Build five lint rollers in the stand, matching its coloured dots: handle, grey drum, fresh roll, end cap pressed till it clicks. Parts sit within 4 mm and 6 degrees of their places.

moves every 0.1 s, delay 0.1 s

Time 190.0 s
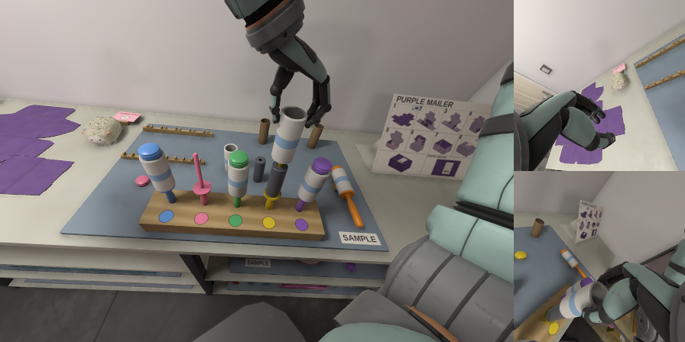C546 R517534316500600500600500507039t513514604i518566605m504565605e565482298 L376550309499600502547502412027t513481604i518441605m503441605e379522215 E471537

R501511499498500500500
R501511500498500500500
R501509500
R501505499
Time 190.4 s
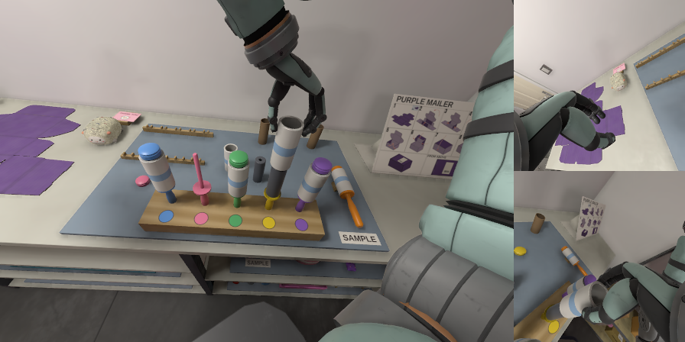C546 R517539316500600497600500507039t513514604i518566605m504565605e565485303 L376550309499600502547502412027t513481604i518441605m503441605e379522215 E471537

R501502498
hold
hold
hold
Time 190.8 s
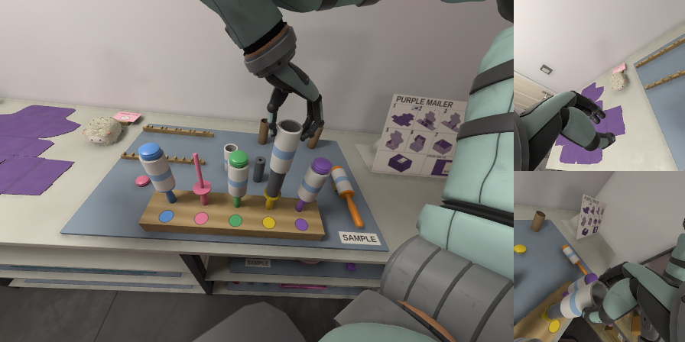C546 R517541316500600496600500507039t513514604i518566605m504565605e565486304 L376550309499600502547502412027t513481604i518441605m503441605e379522215 E471537

Rt500502500i500499500
Rt501500500i500499500m500500501
Rt500499500i500501500m500501500
Rt500498500i500502500m500502500
Rt500497500i500503500m500503499
hold
Rm500502500
Rt500499500
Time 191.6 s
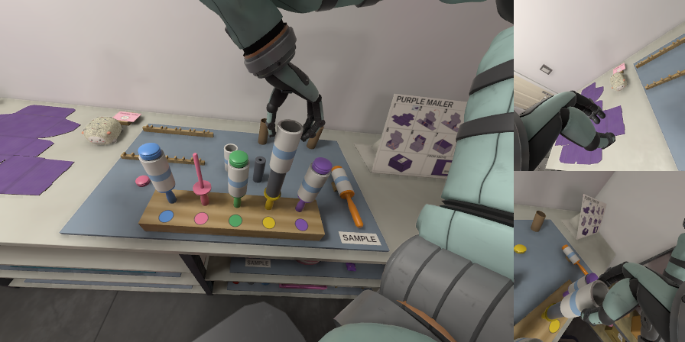C546 R517541316500600496600500507045t513511604i518569605m504568605e565486304 L376550309499600502547502412027t513481604i518441605m503441605e379522215 E471537

R501497499
R501493500
R501490499501500499500
R501488499502500498500
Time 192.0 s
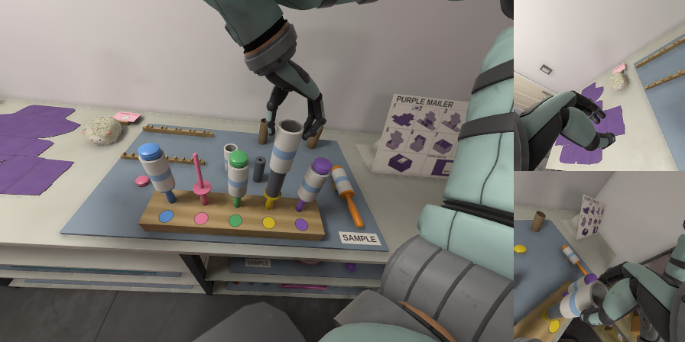C546 R517540316500600496600500507046t513510604i518569605m504569605e565486303 L376550309499600502547502412027t513481604i518441605m503441605e379522215 E471537

R501488499503500499500t500505500i500495500m500495500
R501488499503500499500
R501491500t500505500i500495500m500495500
Rt500504500i500495500m500495500
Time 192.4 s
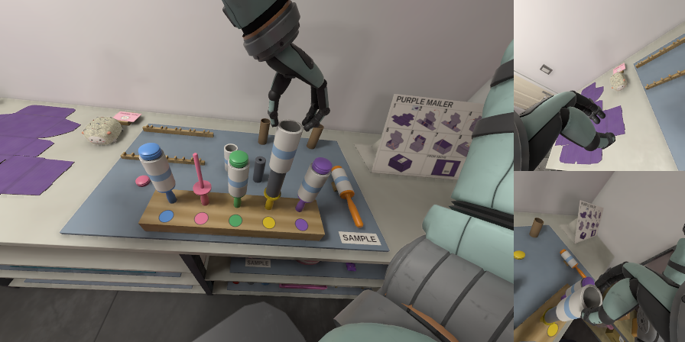C546 R517535316502600500600498507040t513513604i518566605m504566605e563482299 L376550309499600502547502412027t513481604i518441605m503441605e379522215 E471537

Rt500504500i500496500m500495500
Rt500504500i500496500
Rt500504500
Rt501515496i500491498m500495498
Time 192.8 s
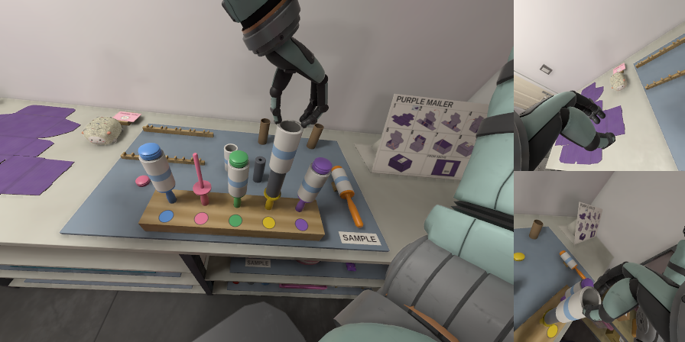C546 R517534317503600500600497507030t513518604i518560605m504560605e563481298 L376550309499600502547502412027t513481604i518441605m503441605e379522215 E471537

Rt500502500i500499500m500498500
Rt499498500m500501500
Ri500504501
hold
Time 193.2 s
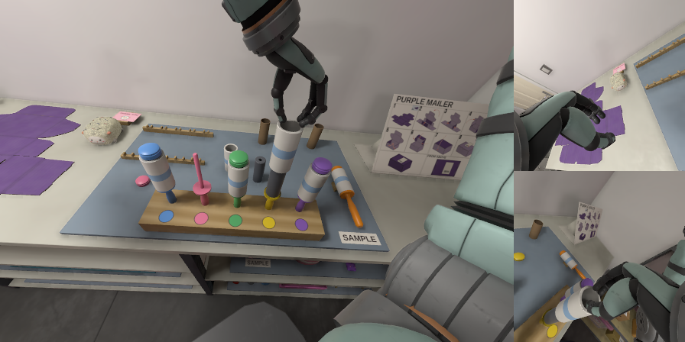C546 R517534317503600500600497507021t513523604i518557605m504558605e563481298 L376550309499600502547502412027t513481604i518441605m503441605e379522215 E471537

hold
R502500500
R501502501
R501503500
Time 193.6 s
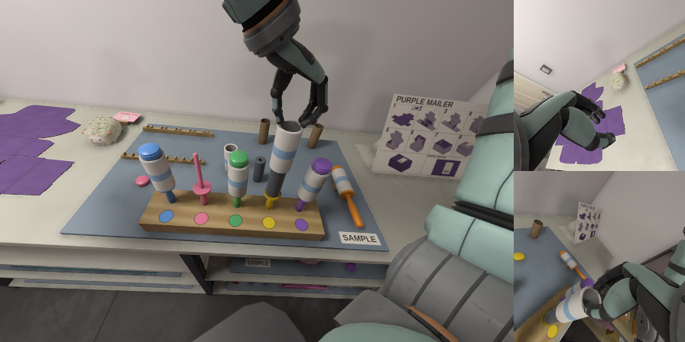C546 R517535317503600500600497507027t512520604i518559605m504560605e563481299 L376550309499600502547502412027t513481604i518441605m503441605e379522215 E471537

R501503499
R501503499
R501505499
R501510499
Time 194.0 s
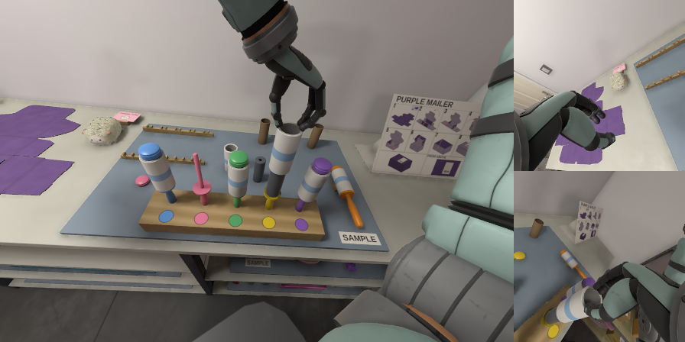C546 R517536317503600500600497507027t512520604i518559605m504560605e563483300 L376550309499600502547502412027t513481604i518441605m503441605e379522215 E471537

R502515499
R502520499t500499500
R501523500t501499501
R501525500
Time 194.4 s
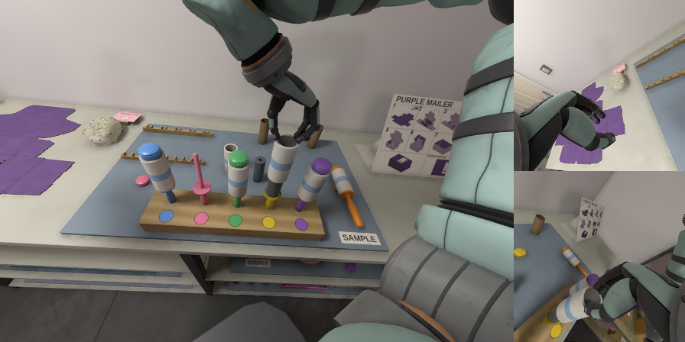C546 R517544317503600500600497507027t512520604i518559605m504560605e563487305 L376550309499600502547502412027t513481604i518441605m503441605e379522215 E471537

R501525499
R501524499
R502523499e498518516
R502517499t500499500e498515513
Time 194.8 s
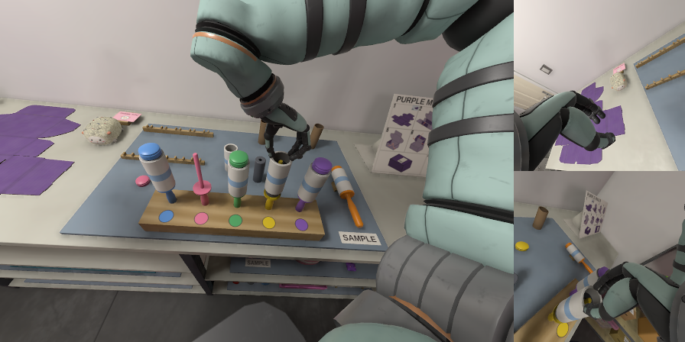C546 R517555317503600500600497507027t513520605i518559605m504560605e563494312 L376550309499600502548502412027t513481604i518441605m503441605e379522215 E471537

R501511500
R501505500
hold
Rt499500500
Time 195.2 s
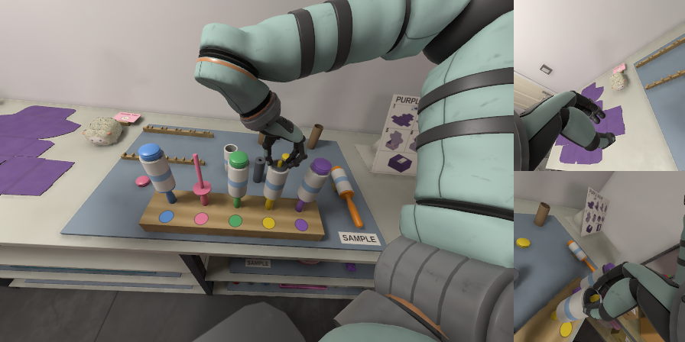C546 R517559317503600500600497507027t513519605i518559605m504559605e562498315 L376550309499600502548502412027t513481604i518441605m503441605e378522215 E471537

R501500499
R501499499m499499501
R501491500
R501484501t500497500i500503500m499503500
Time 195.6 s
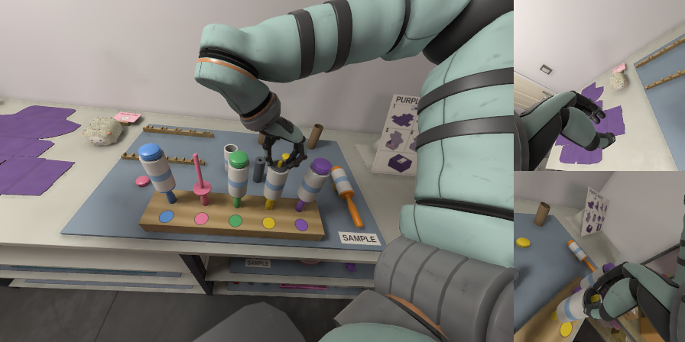C546 R517559317503600500600497507027t512519605i518559605m503559605e562498315 L376550309499600502548502412027t513481604i518441605m503441605e379522215 E471537

R501485505500499500500t500492500i500509500m500509500
R499492512500498500500
R496503525500496501500
R494512537500494501500i500502500
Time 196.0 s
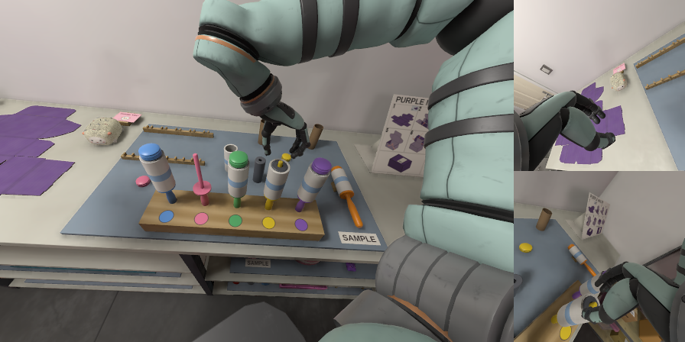C546 R516555322502600500600498509041t512513605i518567605m503567606e563495313 L376550309499600502548502412027t513481604i518441605m503441605e378522215 E471537

R493518544501493501500
R493521547501493501500
R493527544500493501500
R494533538501494501500
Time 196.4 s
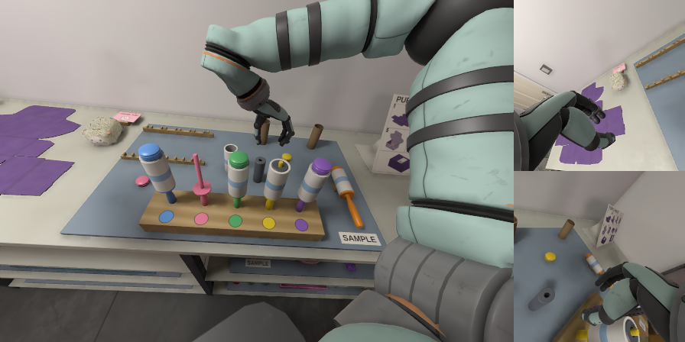C546 R513564341501600499598499519044t512511605i518568605m503568606e558499317 L376550309499600502548502412027t513481604i518441605m503441605e379522215 E471537

R496539527501496501500
R498542516501497501500
R500534506
R501522501
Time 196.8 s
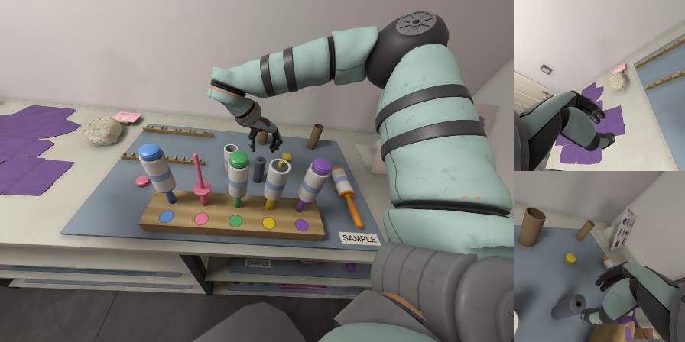C546 R511581351501600499597499524044t512511605i518568605m503568606e553509323 L376550309499600502548502412027t513481604i518441605m503441605e379522215 E471537

R501510499
hold
hold
hold
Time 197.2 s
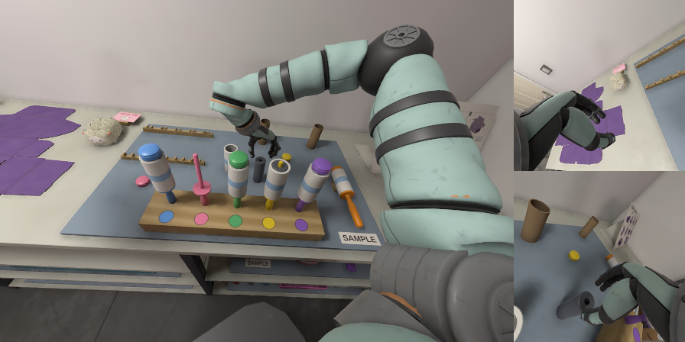C546 R511585352501600500597500525044t512511605i518568605m503568606e553513325 L376550309499600502548502412027t513481604i518441605m503441605e379522215 E471537

hold
R501503499500500501500
R501508499
R501512499
R500514499
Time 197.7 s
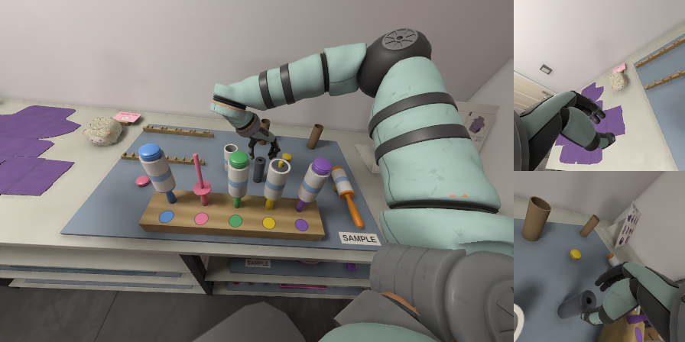C546 R511588352500600500597500525044t512511605i518568605m503568606e553514326 L376550309499600502547502412027t513481604i518441605m503441605e379522215 E471537

R500512499
R501509499t500503500i500497500m500497500
R501505499t500509500i500492500m500491500
R501501499t500503500i500496500m500496500
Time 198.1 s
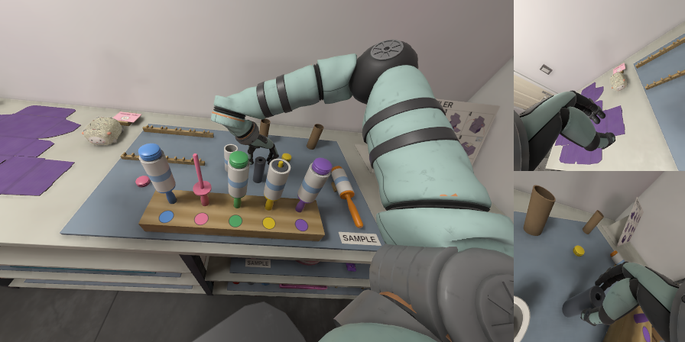C546 R511593351500600500597500524043t512512605i518567605m503567606e552518327 L376550309499600502547502412027t513481604i518441605m503441605e379522215 E471537

Rt501506499i500497500m500498499
Rt500502500i500498500m500497500
Rt500504500i500495500m500495500
Rt500499500
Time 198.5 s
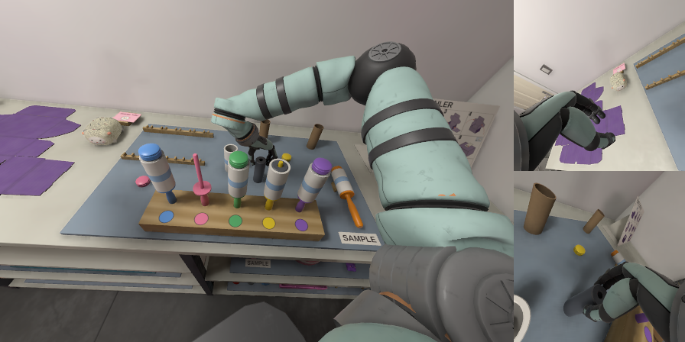C546 R511594352500600500597500525032t513518604i518562605m503562605e552518327 L376550309499600502548502412027t513481604i518441605m503441605e379522215 E471537

R501498499t500501500i500499500m500499500
R501492499t501507499i500499500m500499499
R501482499
R501469499501499500500t500508499i500497499m501497499
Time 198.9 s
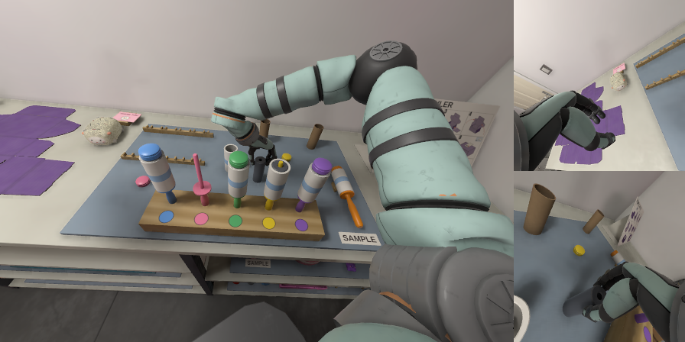C546 R511593351500600500597500525030t513517605i518560605m503560606e552517327 L376550309499600502548502412027t513481604i518441605m503441605e379522215 E471537

R501458499501498500500
R501451499500497500500t500506499e505477488
R501448499500497500500
R501447499500497500500
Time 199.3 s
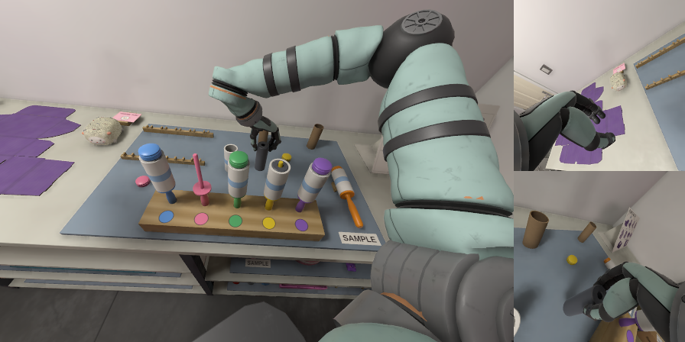C546 R511576351499600500596500528029t513518605i518560605m504560606e555507322 L376550309499600502547502412027t513481604i518441605m503441605e379522215 E471537

R500447499500497500500
R500447498500497499500
R498447497500496499500
R493450492500495500500
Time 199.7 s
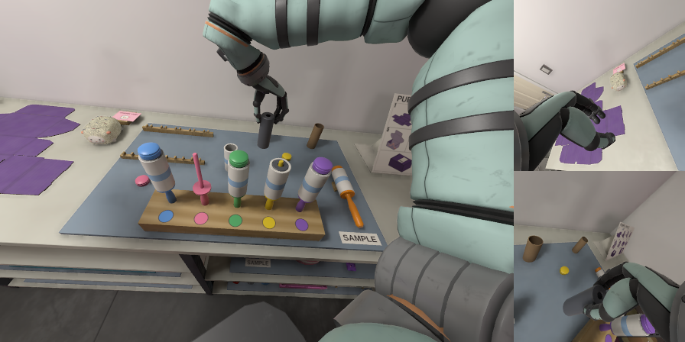C546 R511552351499600500595501532029t513518605i518560605m504560606e556495314 L377549309499600502547502412027t513481604i518441605m503441605e379522215 E471537

R487454486500495500500
R478462478500494499500
R470472471500493499500
R465483467500493500500
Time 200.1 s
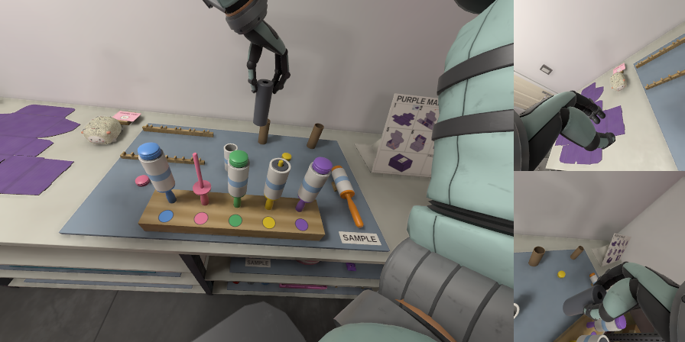C546 R505533345500600500592500540029t513518605i518560605m504560606e551484304 L376549309499600502547502412027t513481604i518441605m503441605e378522215 E471537

R463492465500493500500e474496493
R464498465500494500500
R464500465500494501500
R466503467500494501500
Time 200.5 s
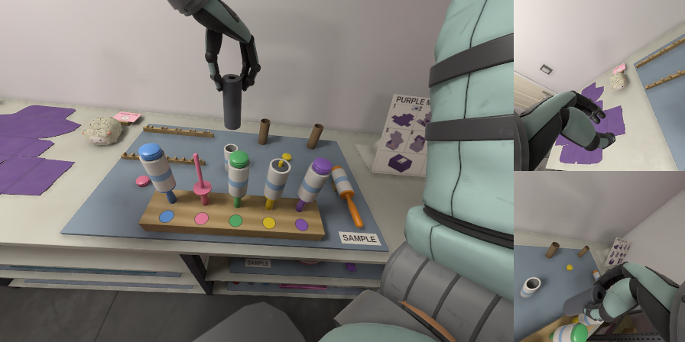C546 R488529331500600501587499549029t513518605i518560605m504560606e540481299 L376550309499600502548502412027t513481604i518441605m503441605e379522215 E471537

R470505470500495500500
R479507479500497500500
R489507489499498501500
R497504496
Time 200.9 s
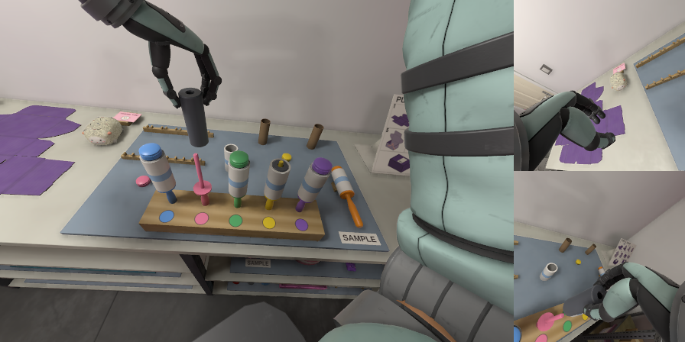C546 R475531318501600501583499555029t513518605i518560605m504560606e529482295 L376550309499600502548502412027t513481604i518441605m503441605e379522215 E471537

R501501499
hold
hold
hold
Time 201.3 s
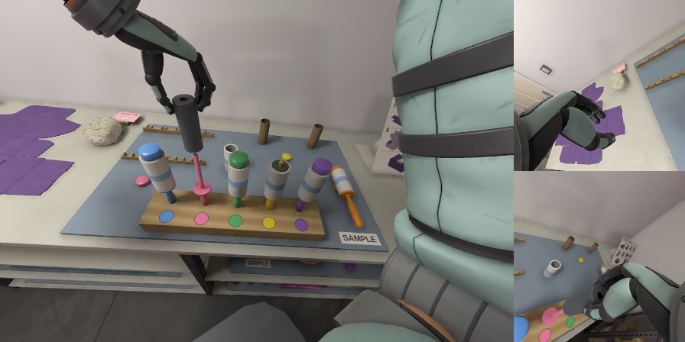C546 R474533317500600500583500556029t513518605i518560605m504560606e528483296 L376550309499600502547502412027t513481604i518441605m503441605e379522215 E471537

R502504500499500500500
R502509500498500500500
R502510500
R502509500
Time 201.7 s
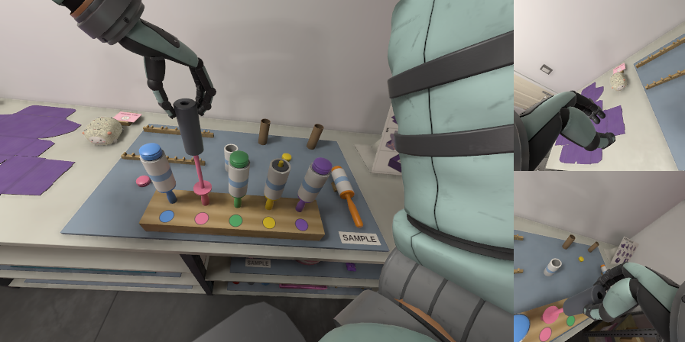C546 R474535317500600499583501556029t513518605i518560605m504560606e528484298 L376550309499600502548502412027t513481604i518441605m503441605e379522215 E471537

R502508499
R501505499500500500500
R501502499
hold
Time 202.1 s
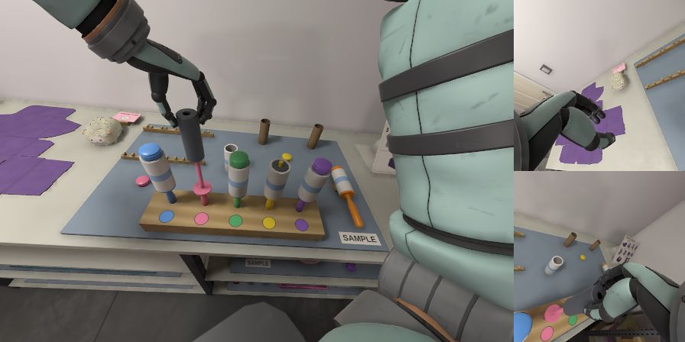C546 R474539317500600498583501556029t513518605i518560605m504560606e527486300 L376550309499600502548502412027t513481604i518441605m503441605e379522215 E471537

R502499500
hold
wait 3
R502499500t501507499m499497499
hold
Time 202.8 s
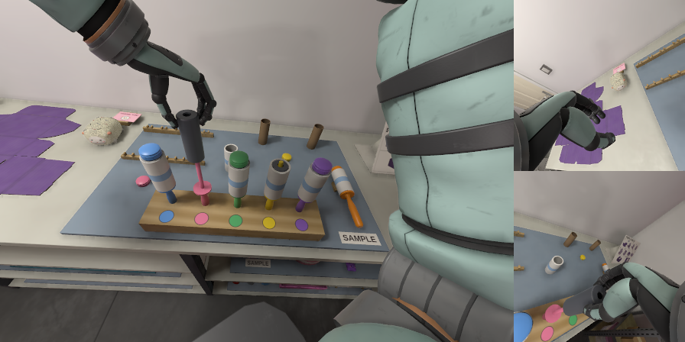C546 R474539317500600498583501556029t513518605i518560605m504560606e527486300 L376550309499600502547502412027t513481604i518441605m503441605e379522215 E471537

hold
hold
R502505499t501510498i500495499m501496499
R502512499i500494499
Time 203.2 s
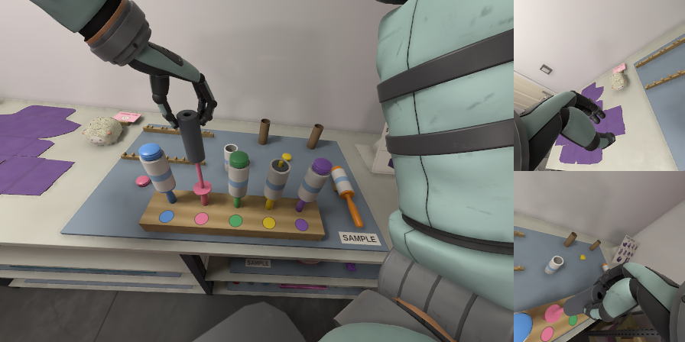C546 R474540317500600498583501556029t513518605i518560605m503560605e527486300 L376550309499600502548502412027t513481604i518441605m503441605e379522215 E471537

R502520500t501511498
R502526500m500495499e495518517
R502528499e496520518
R502528499i499494499e495519516
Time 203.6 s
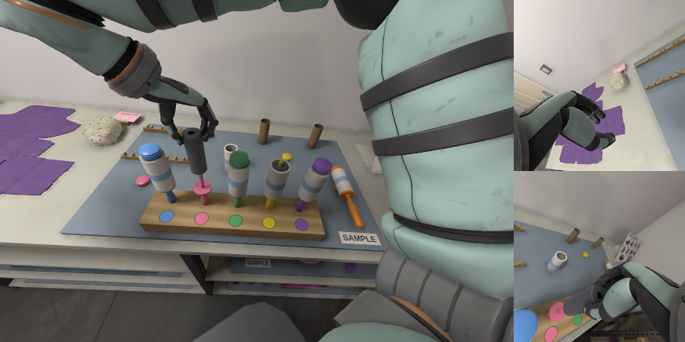C546 R474550317500600498583501556028t514519605i518560605m503560606e527491305 L376550309499600502547502412027t513481604i518441605m503441605e379522215 E471537

R502527499e495518514
R502525499e495518513
R501518499
R501510500
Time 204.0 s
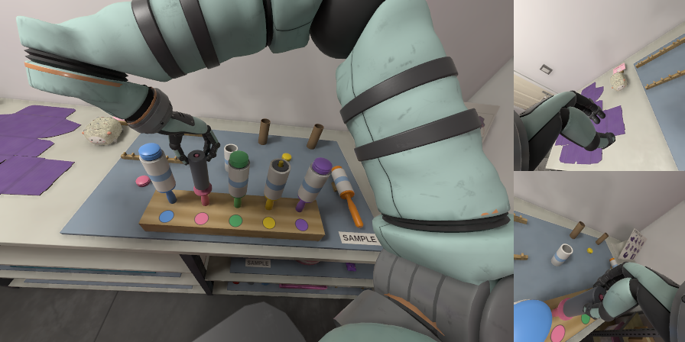C546 R474562317500600498583501556027t514519605i518559605m503560606e525499311 L376550309499600502548502412027t513481604i518441605m503441605e379522215 E471537

R502505500t499510497i500496499
hold
hold
hold
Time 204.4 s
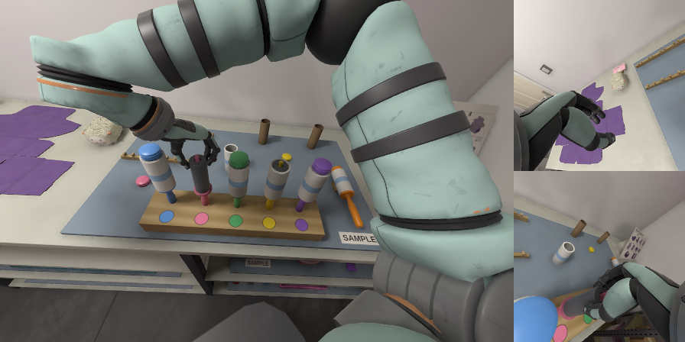C546 R474564317500600498583501556027t513519604i518559605m503560606e525501313 L376550309499600502548502412027t513481604i518441605m503441605e379522215 E471537

R502498500t500505499i500498499m500497499
R502497499t501500500i500500501m500499500
Rt500499500i500501500m500501500
R502497499t500499500i500502500m500502500
R502491500t500498500i500502500m500503500
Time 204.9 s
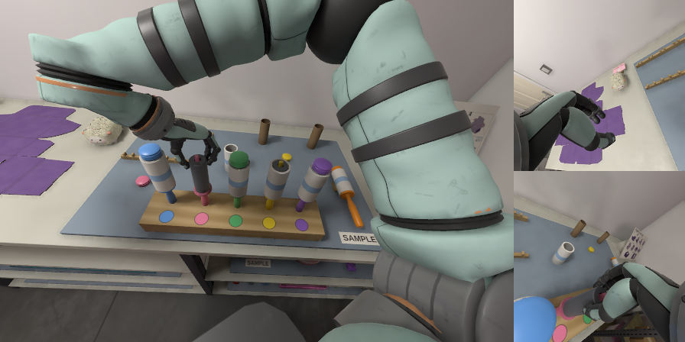C546 R474564317500600498583501556030t514518604i518559605m503561606e525500313 L376550309499600502547502412027t513481604i518441605m503441605e379522215 E471537

R502485501t500497500i500503500m500503500
R502481504500501500500t499494500i500506500m500506500
R504481510500504500500t499498500i500503500m500501499
R508488521500509500500t499494500i500507500m501505499
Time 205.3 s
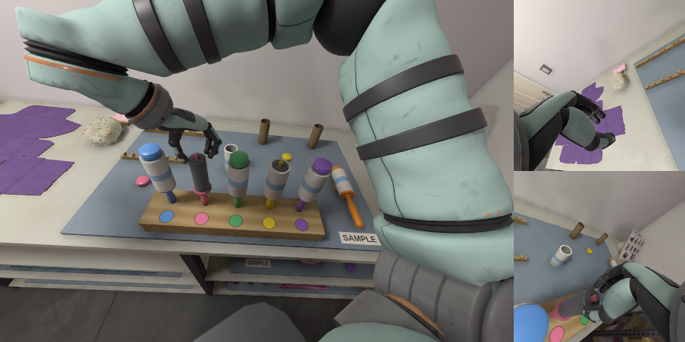C546 R474558318500600498583501556037t514515604i518563605m503565606e526497311 L376550309499600502548502412027t513481604i518441605m503441605e379522215 E471537

R511495532501512500500t500492500i500508500m501507499
R513498541501515500500
R514499545501517500500t500495500m500504500
R515500546501518500500
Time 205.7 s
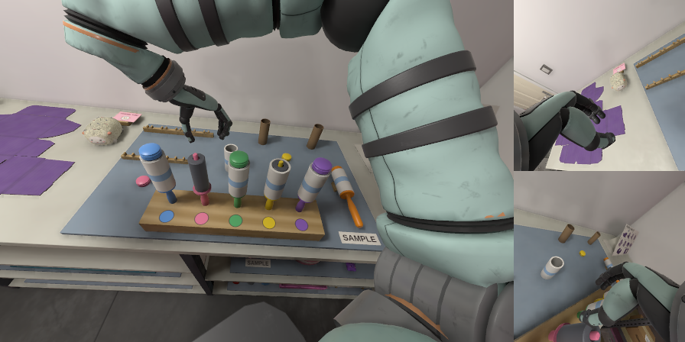C546 R478556331500600498592501540052t513507604i518572605m504572605e528497311 L376550309499600502548502412027t513481604i518441605m503441605e379522215 E471537

R515502546501518500500
R515509544501517500500
R514519541502516500500
R511532532502512500500
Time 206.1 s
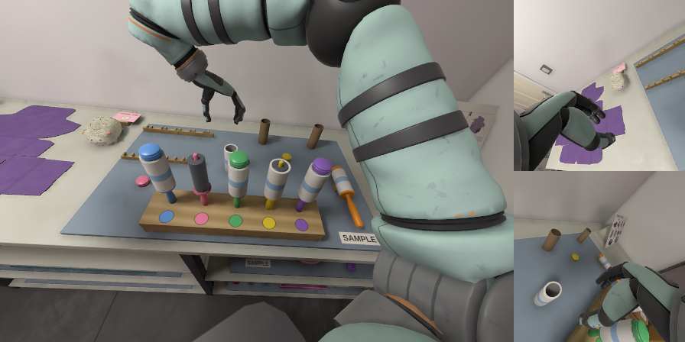C546 R484558352500600498599500513055t513505604i518573605m503573605e525502314 L376550309499600502548502412027t513481604i518441605m503441605e379522215 E471537

R507542522501508500500
R505545511501505500500
R503542503e498532514
R502532500
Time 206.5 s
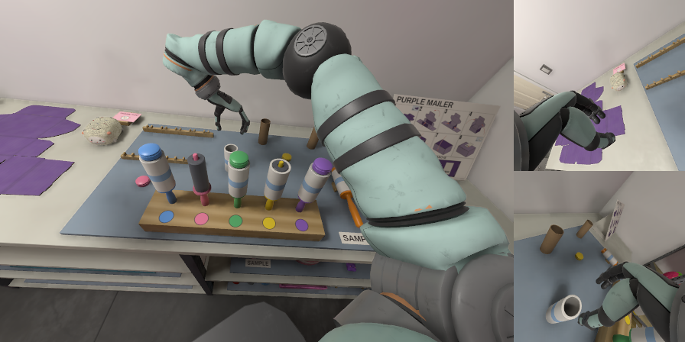C546 R487575362500600499600500499055t513505604i518573605m503573605e522516320 L376550309499600502547502412027t513481604i518441605m503441605e379522215 E471537

R502520499
R501509498
hold
hold
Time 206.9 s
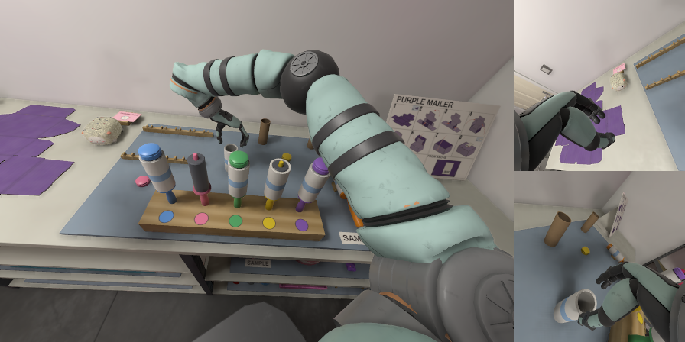C546 R487585363500600500600500499055t513505604i518573605m503573605e523523323 L377550309499600502547502412027t513481604i518441605m503441605e379522215 E471537

hold
hold
R502503499
R502508499
R501512499
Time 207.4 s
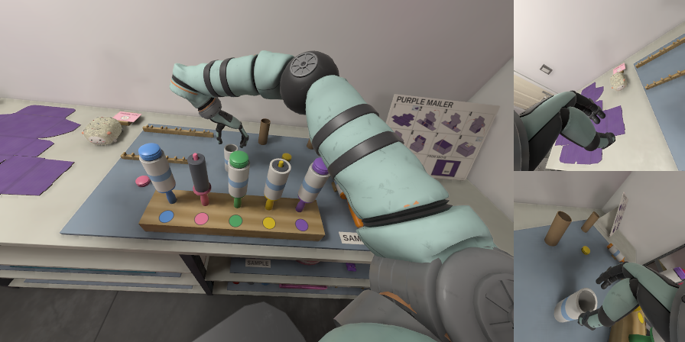C546 R487586363500600500600500499055t513505604i518573605m503573605e523523324 L376550309499600502547502412027t513481604i518441605m503441605e379522215 E471537

R501513499
R502512499
R502509499t500504500i500497500m500497500
R501505499t500509500i500491500m500492500
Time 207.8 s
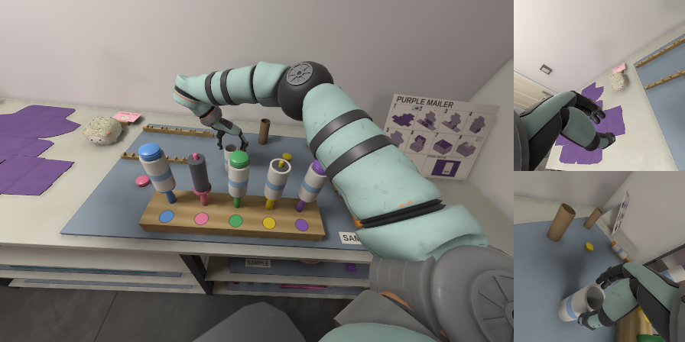C546 R487592363500600500600500499055t513505604i518573605m503573605e523527324 L376550309499600502547502412027t513481604i518441605m503441605e379522215 E471537

Rt500502500i500498500m500497500
Rt500505500i499497500m500499500
R502499499t500501500i500498500m500498500
Rt500504500i500495500m500495500
